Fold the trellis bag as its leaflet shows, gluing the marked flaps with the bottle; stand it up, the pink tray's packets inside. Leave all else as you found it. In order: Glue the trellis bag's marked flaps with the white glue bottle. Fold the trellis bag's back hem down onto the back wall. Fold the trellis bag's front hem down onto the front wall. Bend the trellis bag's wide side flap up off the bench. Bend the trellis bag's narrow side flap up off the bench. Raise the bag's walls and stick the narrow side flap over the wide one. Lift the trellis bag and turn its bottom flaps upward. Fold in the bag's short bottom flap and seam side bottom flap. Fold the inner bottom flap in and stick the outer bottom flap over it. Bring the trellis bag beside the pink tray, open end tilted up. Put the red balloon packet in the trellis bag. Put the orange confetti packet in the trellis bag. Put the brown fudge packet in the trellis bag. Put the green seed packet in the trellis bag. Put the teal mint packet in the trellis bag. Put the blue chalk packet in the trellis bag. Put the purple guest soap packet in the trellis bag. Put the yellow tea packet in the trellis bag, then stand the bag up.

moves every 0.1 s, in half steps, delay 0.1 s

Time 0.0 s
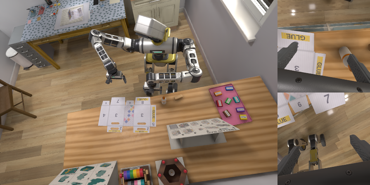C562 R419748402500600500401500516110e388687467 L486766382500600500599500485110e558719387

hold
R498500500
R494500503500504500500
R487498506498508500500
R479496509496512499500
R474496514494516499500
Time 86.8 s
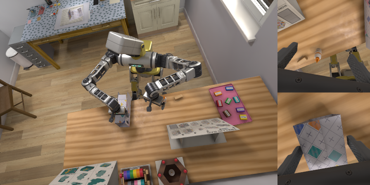C562 R424765336500600492400500504097e371722388 L489728342500600500414500550110e550689377

R500562500500498500497
R500550500
R500532500
R500516500498500500497
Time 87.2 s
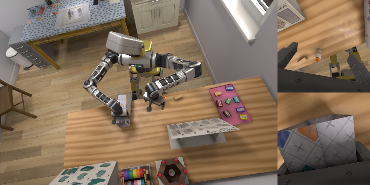C562 R424776336500600492400500503094e370728388 L489728342500600500414500550110e550689377

hold
R500500500500500500497
R500500500
R500500500500500500497
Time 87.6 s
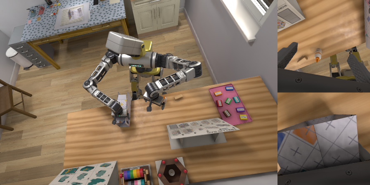C562 R424778336500600491400500503088e370729388 L489728342500600500414500550110e550689377

hold
R500500500500500500497
hold
R500500500500500500497
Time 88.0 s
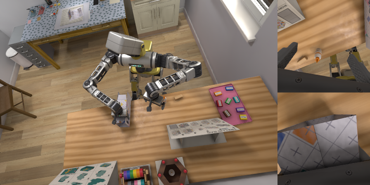C562 R424778336500600491400500503082e370729388 L489728342500600500414500550110e550689377

R502496500502502498500
R505474503505508493497
R507452507510514484500
R509454509516526473500
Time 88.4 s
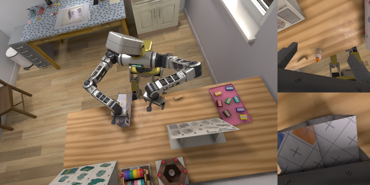C562 R425774336503600493400504507080e370729388 L489728342500600500414500550110e550689377

R512472510521536464496
R514484510524540460508
R516484510526542457500
R516486510526542457500
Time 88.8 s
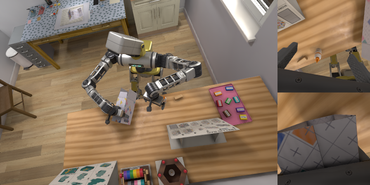C562 R427768338525597503407523530080e367730390 L489728342500600500414500550110e550689377

R515488508526542457500
R515492508524540458500e466530528
R515494508524540458500e466534530
R515496506524540458500 L500498500
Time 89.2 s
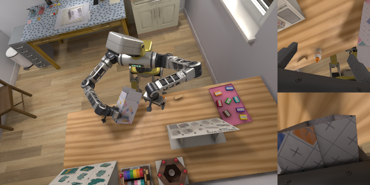C562 R431766340559581506436542564080e361737394 L489728342500600500414500550110e550689377

R515498504526540457500
R513500504526540457500
R511504504524542458500
R511508502524542458500
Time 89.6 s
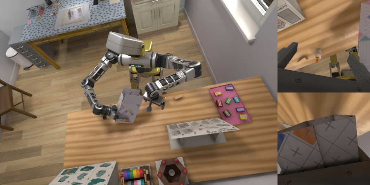C562 R434765341582558498472542586080e354746402 L489728342500600500414500551110e550689377

R510510500524540458500
R508512499526540457500
R508514499526540457500
R506522499524540458500
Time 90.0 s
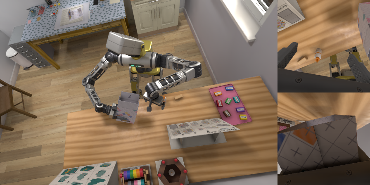C562 R435768341592532479512527595080e349757413 L489728342500600500414500550110e550689377

R504528499522540460500 L492498499
R502538500521536464500 L452488493503498504500
R502544498518530471500 L409476488506498509500
R502540498509516482500 L384476486506498511500e410478472
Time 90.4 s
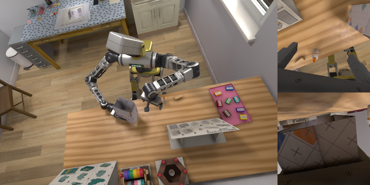C562 R436775341590512457542505590080e348767424 L483726341498600501413497550110e547688376

R502528500 L382482486506498513500e407484476
R500514500500500500500 L382486486506496513500
R500506500 L380486487506496513500
L378484487506498513500
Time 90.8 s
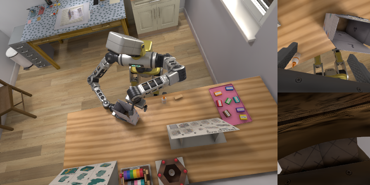C562 R436780340588508453547500588080e350773428 L458722338489599506413487547110e527685371

L389486487506498513500
L430492493
hold
L502500498
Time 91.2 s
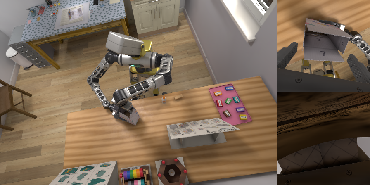C562 R437780341588508454546500589080e350773427 L439720337482598510414480546110e507687369

L502500498
hold
hold
L502522500
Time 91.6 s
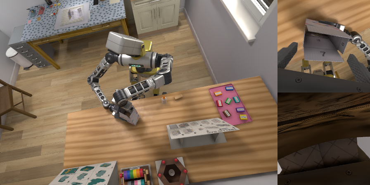C562 R437780341588509454546500589080e350773427 L439720337482598510414480546110e507688369

L502542500
L500552500
L500552500
L500552500
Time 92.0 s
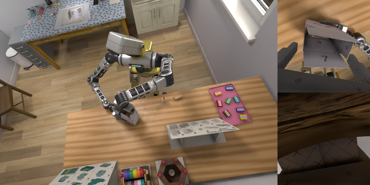C562 R437780341588509454546500589080e350772428 L439728337482598509414480546110e510690367

L498548500e511510492
L483530509e496502499
L466514518
L457508523502500502500
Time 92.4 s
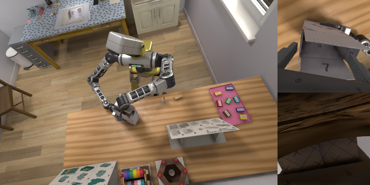C562 R437780341588509454546500589080e350772428 L437736338482598509414480546110e511692365

L457512521503500506500
L462514518506500509500
L468514517506500509500
L478518512497500494500
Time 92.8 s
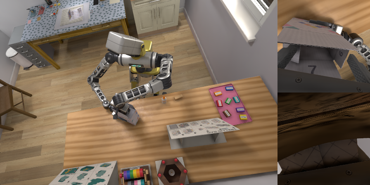C562 R436779341588508454547500588080e351773428 L429739342478597512414475545110e506693365

L491522506488500478500
L509518494489500482500
L524512486495500493475
L533510481497500496500
